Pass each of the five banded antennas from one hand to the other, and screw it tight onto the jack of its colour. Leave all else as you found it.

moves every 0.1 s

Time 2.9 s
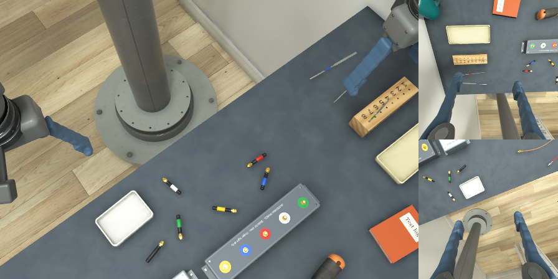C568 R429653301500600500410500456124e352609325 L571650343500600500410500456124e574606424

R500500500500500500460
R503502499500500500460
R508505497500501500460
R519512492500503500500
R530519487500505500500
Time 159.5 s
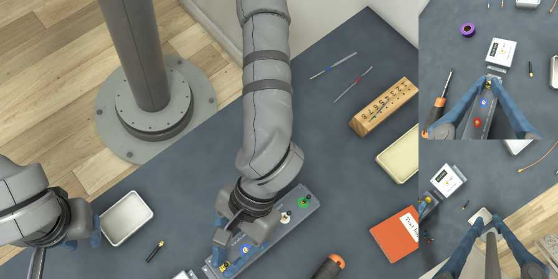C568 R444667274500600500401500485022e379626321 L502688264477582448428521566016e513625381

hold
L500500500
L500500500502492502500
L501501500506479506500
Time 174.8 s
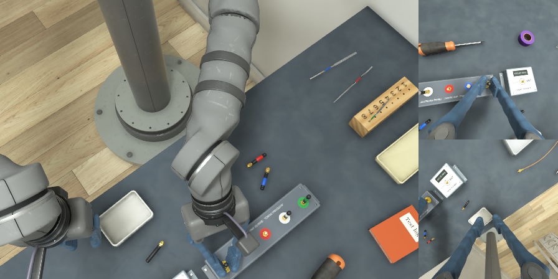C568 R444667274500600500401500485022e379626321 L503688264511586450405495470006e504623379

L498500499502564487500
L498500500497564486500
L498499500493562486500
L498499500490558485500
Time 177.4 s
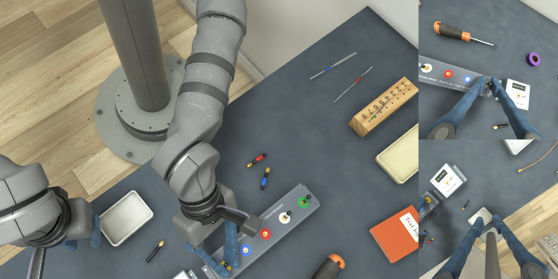C568 R444667274500600500401500485022e379626321 L504688264525583450430480431008e500623378

hold
L499500500502507498500
L499500499507522494500
L498500499510538491500
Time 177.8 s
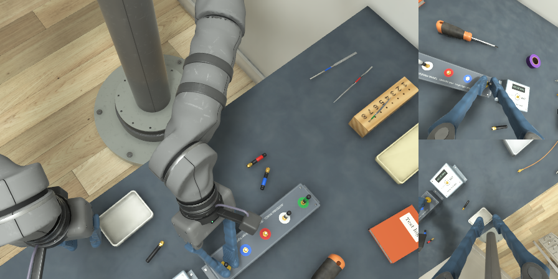C568 R444667274500600500401500485022e379626321 L504688264527582450432479429007e500623378

L498500499511551488500
L498500499509559487500
L498500499506563487500
L498500500502564487500
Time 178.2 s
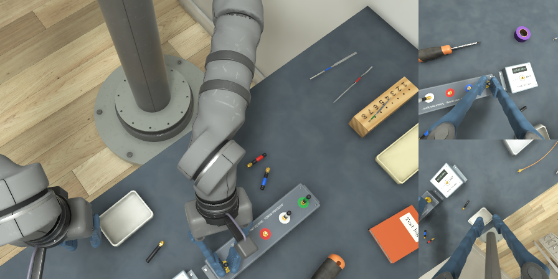C568 R444667274500600500401500485022e379626321 L503688264511586450404495471006e507623379

L498500500497564486500e522500504
L498499500493562486500
L498499500490558485500
L499499500489549486510
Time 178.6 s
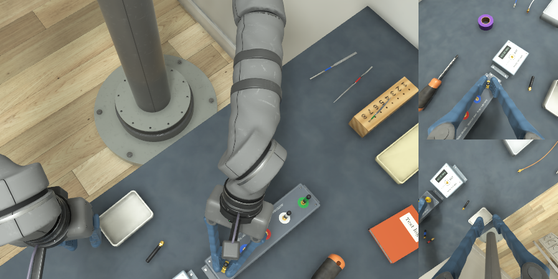C568 R444667274500600500401500485022e379626321 L502688264485585449411511544006e513624380

L499499500491533490508
hold
hold
hold
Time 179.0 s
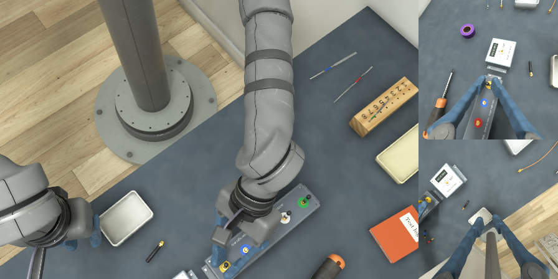C568 R444667274500600500401500485022e379626321 L502688264477582448428522566014e514624381

hold
L501501500501496500500
L501501500505483504500
L501501500508469509500
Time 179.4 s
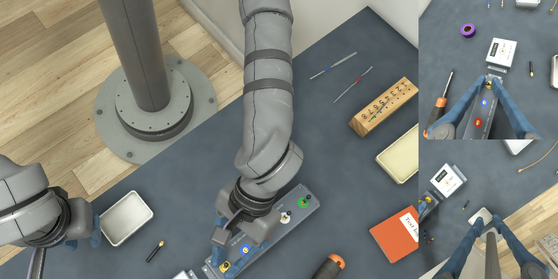C568 R444667274500600500401500485022e379626321 L502688264478582448427522565014e514625381

L501500499510454512500
L501500499510445514500
L502500499507439514500
L503500500503436513500
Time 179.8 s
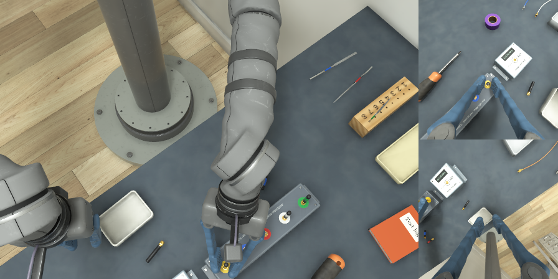C568 R444667274500600500401500485022e379626321 L503688264492586449404506527014e510623380

L503499500498434513500
L502498500493434513500
L502499501489438514500e480499497
L501499501487444513486
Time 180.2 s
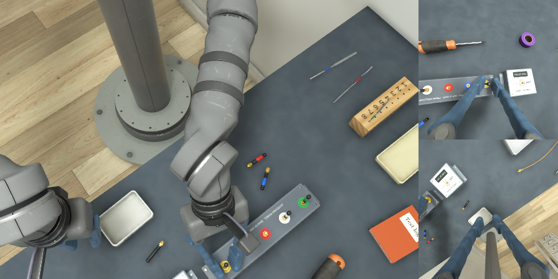C568 R444667274500600500401500485022e379626321 L503688264517585451413490452014e502623378

L502499501489460510500
L500499500492476507500
L501500500496489503500
L500500500499497501500
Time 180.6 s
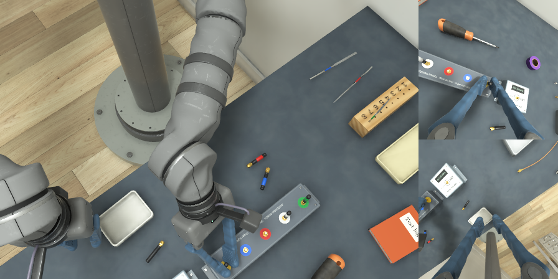C568 R444667274500600500401500485022e379626321 L504688264528582450436477427007e500623378

L499500499503508498500
L499500499506521495500
L499500499509535491500
L498500499511546489500
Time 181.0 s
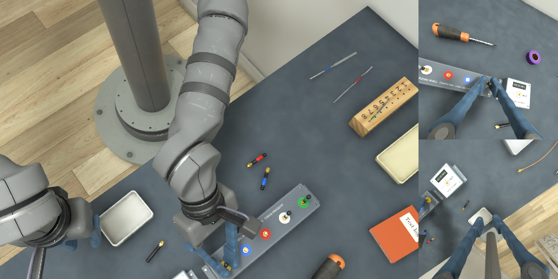C568 R444667274500600500401500485022e379626321 L504688264523584450424484437007e501623378

L498500499510552488500
L498500499507555489500
L498500499503556489500
L498500500500557489500
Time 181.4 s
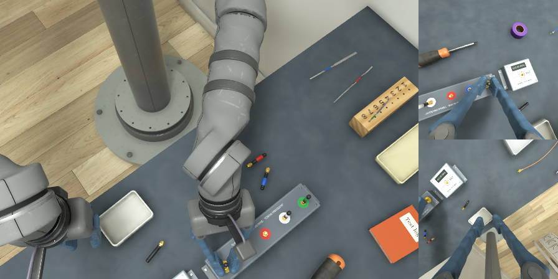C568 R444667274500600500401500485022e379626321 L503688264505587450401498487006e507623379

L498500500496557488500
L498499500493557487500
L498499500490553486500
L499499500489547486500
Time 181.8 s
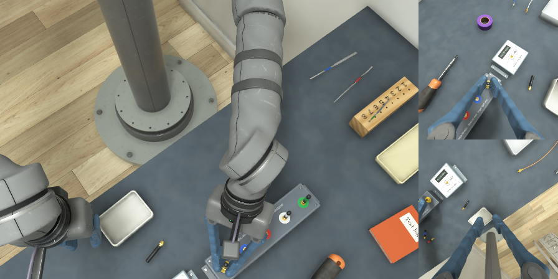C568 R444667274500600500401500485022e379626321 L503688264487585449408509539006e512624380

L499499500491533489500
L500500500494519493500
L500500500
hold
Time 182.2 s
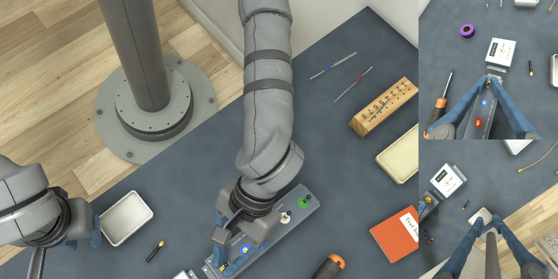C568 R444667274500600500401500485022e379626321 L502688264477582448428522566007e514625381

hold
hold
L500500500500501499511
hold
hold
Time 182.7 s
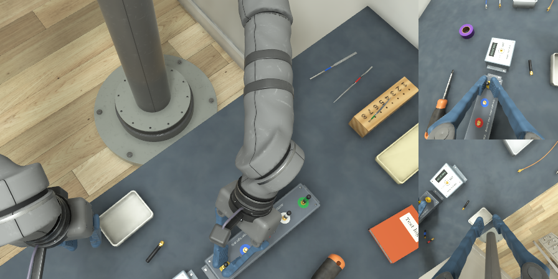C568 R444667274500600500401500485022e379626321 L502688264477582448430523567007e514625381

hold
hold
hold
L500494500500500500512
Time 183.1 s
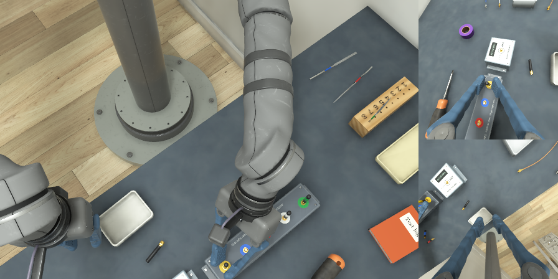C568 R444667274500600500401500485022e379626321 L502688264477582448430523568023e514625381

L501486501501500500500
L502478507503501499500e517495503
L504473516506501498500
L508476531511502495500
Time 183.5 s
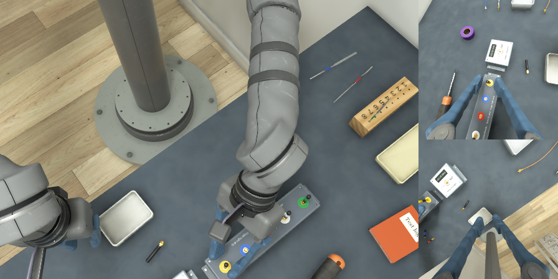C568 R444667274500600500401500485022e379626321 L503682267478584451431522569030e518624382

L512482545515503494500
L516492560518504492500
L520502570520505491500
L521510576522505490500
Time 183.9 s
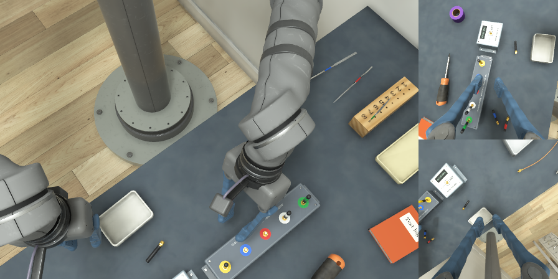C568 R444667274500600500401500485022e379626321 L507679284484593467435515574030e530626387

L522515578522506489500
L521519575522505489500e530506519
L520524570521505489500
L517527559518504491500
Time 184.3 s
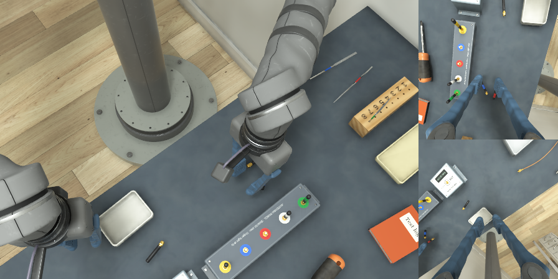C568 R444667274500600500401500485022e379626321 L513684304493599485439507579030e540629393

L513528547515504492500
L509524532511502495500
L505518520507502497500
L503511510
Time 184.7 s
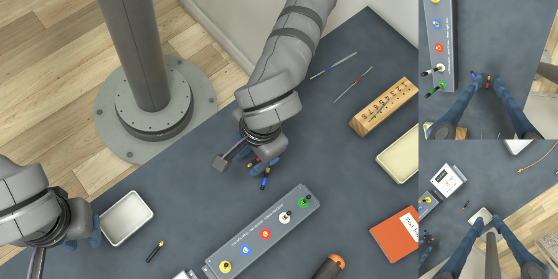C568 R444667274500600500401500485022e379626321 L516692317500600499442501582030e543631396

L502506505
hold
hold
hold
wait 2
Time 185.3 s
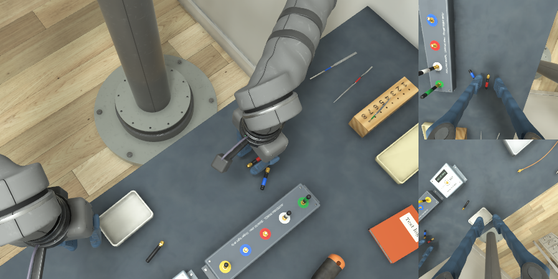C568 R444667274500600500401500485022e379626321 L517693317500600500443500582030e543632397

L500511500500500500492
L500521500500501500500
L500527500
L500526500500501500489
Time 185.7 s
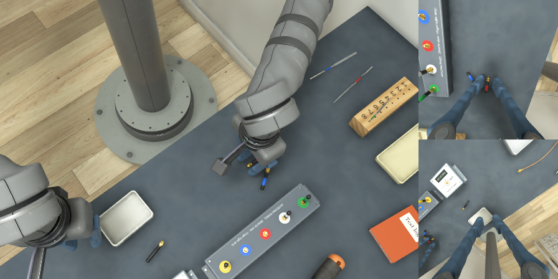C568 R444667274500600500401500485022e379626321 L516698317500600500443500582017e542634397

L500520500
L500515500
L500509500
L500506500
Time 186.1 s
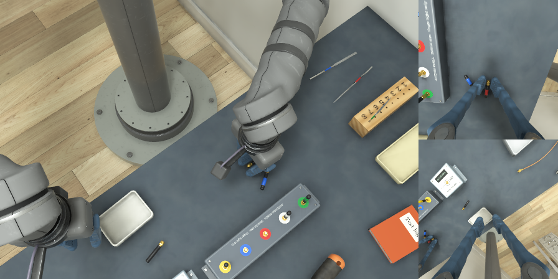C568 R444667274500600500401500485022e379626321 L517703317500600500443500582012e541636397

hold
hold
L500504500500500500494
hold
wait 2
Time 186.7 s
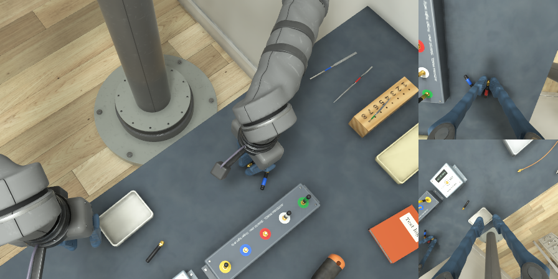C568 R444667274500600500401500485022e379626321 L517703317500600500443500582007e540636397

hold
hold
L500497500
L500491500
L500487500501498499500
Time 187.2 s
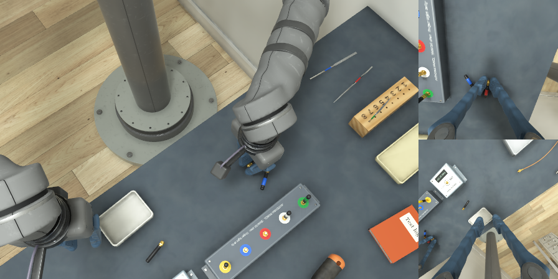C568 R444667274500600500401500485022e379626321 L517702317500600500443500582006e541636397

L499486499501495498500
L499487499503488497500
L499488499505481495500
L500488500508473493500
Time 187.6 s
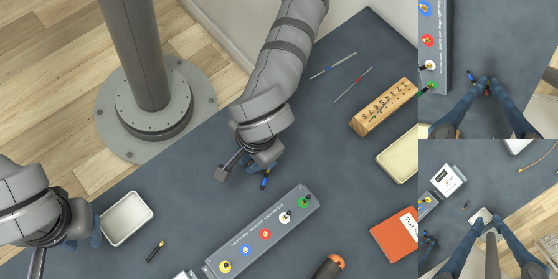C568 R444667274500600500401500485022e379626321 L516698317503600503433500574006e540633395

L500488500510467492500
L499489501512462492500
L499489502513460492500
L498489505514459493500
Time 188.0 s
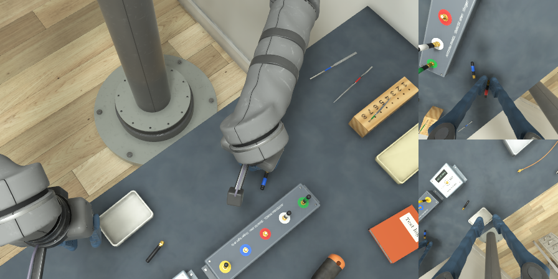C568 R444667274500600500401500485022e379626321 L516694318507598518410498543006e532626388

L497490510515459494500
L496489516515459496500
L495490521515460498500
L493490524515460500500
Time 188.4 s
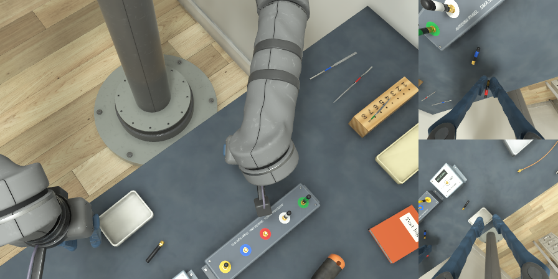C568 R444667274500600500401500485022e379626321 L515691322499594535400499500006e522621382

R501500501500500500503 L492490525515460501500
R505500503499499499503 L490489523515459503500
R511499507497497497503 L490489520515459505500
R522497514494494494500 L490489515515459507500
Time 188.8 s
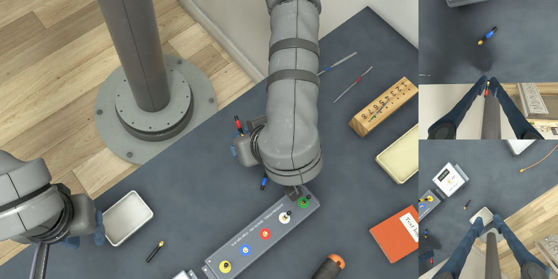C568 R445667275501600499401501484025e379626321 L512688328482588544407499463006e524620383

R532496521491490491500 L491490510514459508500
R543494529488487487500 L491490503513459510500
R552492535486485484500e502531512 L492490496512459511500
R559491539486483482500e507536515 L494489489510459513500e523512514
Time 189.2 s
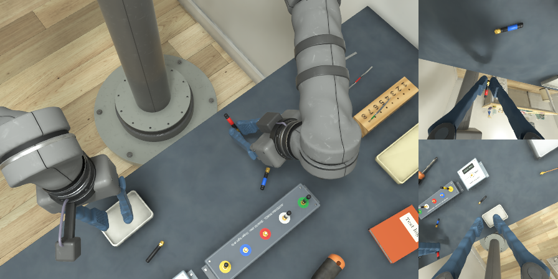C568 R459665284516598487405511469025e378632323 L509685330451578540436500423006e529621385

R562490541486483480500e512539517 L497489482509459513500e524516517
R563489542487482479500e514541519 L500489475507459514500e524521519
R563489543488482478500e516542522 L504489470505459515500e524525522
R562488542490482477500e518542525 L506490467503458516500
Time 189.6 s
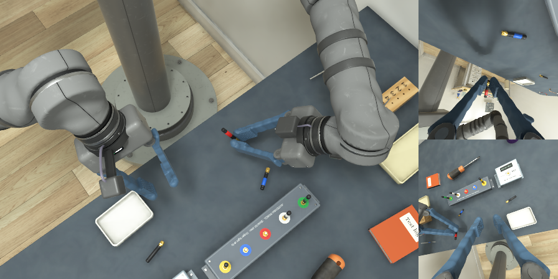C568 R478662297540589479417525450025e382644329 L509682323427566519475499403006e536626390

R561489541491483477500e519541527 L508490467502458516500
R556491537492485479500e520538527 L508489471500458516500
R551495532494487482500 L506489476498459515500
R542500524496490486500 L505489482497462514500
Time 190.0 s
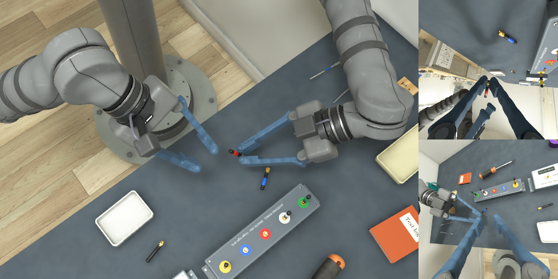C568 R495659308561577481433537435025e389656337 L511679314417553484518500402006e547638403

R533503516497493490500 L504490488496466513500
R522505508498496493500 L502492492496473510500
R514506503 L501494496496480508500
R508505501500499498500
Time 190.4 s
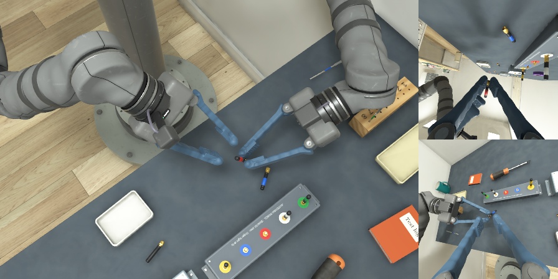C568 R503660311567572483439540431025e392661341 L512676311420544459545500411006e554649420

hold
hold
hold
hold
hold
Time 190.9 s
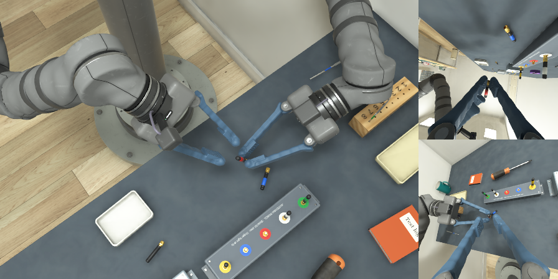C568 R503661311567572483440540431025e393661341 L512676311421542456548500412006e555651422

hold
R502503499
R506507498
R511513496
R516517495
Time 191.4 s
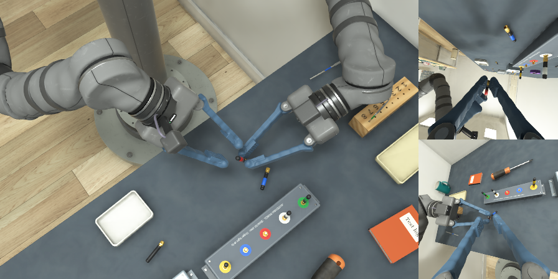C568 R505663310567572483440540431025e394662342 L512676311420542456548500412006e554651422

R517519495
R516517495
R512513497
R508509498
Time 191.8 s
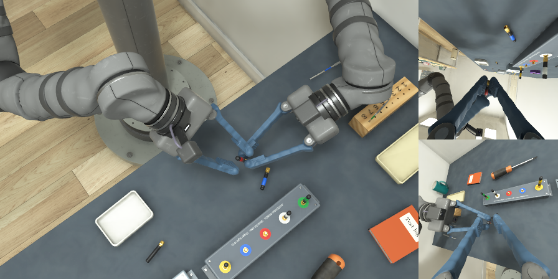C568 R510668309567572483440541431025e397663344 L512676311421542456548500412006e554651422

hold
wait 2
R501500500500500500475
hold
hold
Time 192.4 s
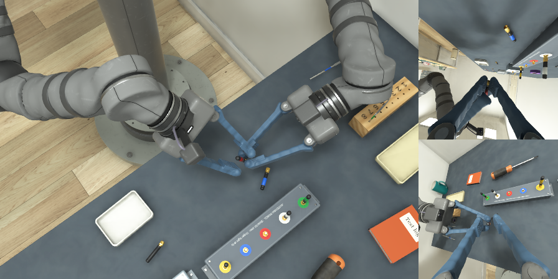C568 R511669309567572483440540431025e398664344 L512676311420542456548500412006e554651422

hold
hold
hold
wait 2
L500500500500500500516
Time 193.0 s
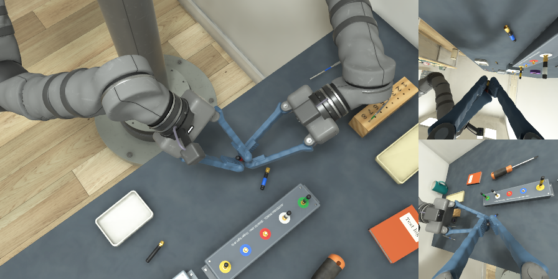C568 R511669309567572483440540431006e398663344 L512676311420542456548500412006e554651422

hold
hold
hold
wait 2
L503499502
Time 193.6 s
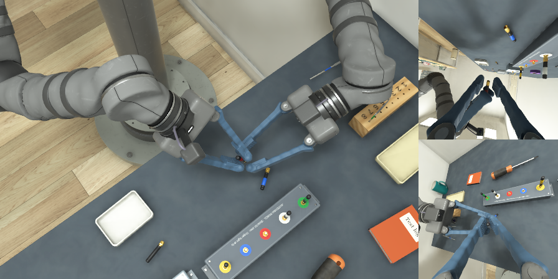C568 R511669309567572483440540431006e398663344 L512676311420542456548500412022e554651422

L508498504
R499498499499499501500 L517495509501501498500
R499496496 L527492514503503495500
R501494490498496503500 L539488519505507490500
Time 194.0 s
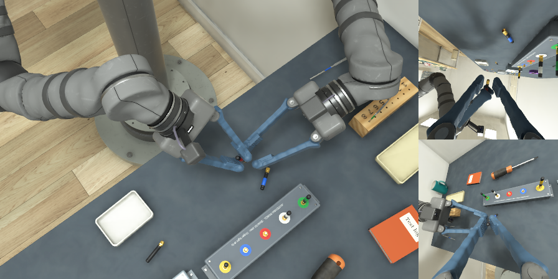C568 R511669308567572483440540431006e398663344 L516675313421544457547500412022e557650424

R505494482497494506500e514484488 L548485523507512484500
R511497470494490509500 L555483524508517478500
R518500460491486512500 L558480524510520473500
R523507452489483514500 L560478523510522469500
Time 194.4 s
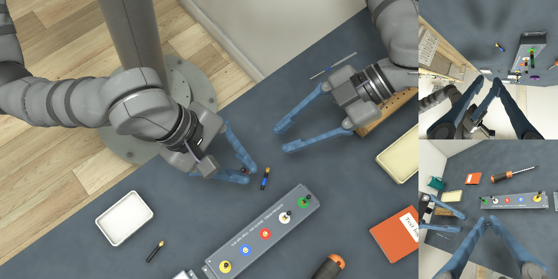C568 R513668301563576485444532424006e404657339 L531670320426561472534499406022e563636420

R526514448487481516500 L561476523509523466500
R526522451486481515500 L562476522507524464500
R522528458486482514500 L563475521505524464500
R517531467488485511500 L563475521503524464500
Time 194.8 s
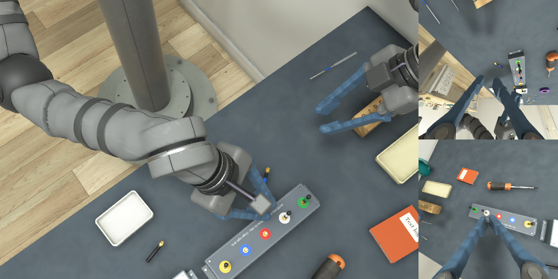C568 R521673286553584487457513410006e418644334 L549663327448585494510498400022e565618412

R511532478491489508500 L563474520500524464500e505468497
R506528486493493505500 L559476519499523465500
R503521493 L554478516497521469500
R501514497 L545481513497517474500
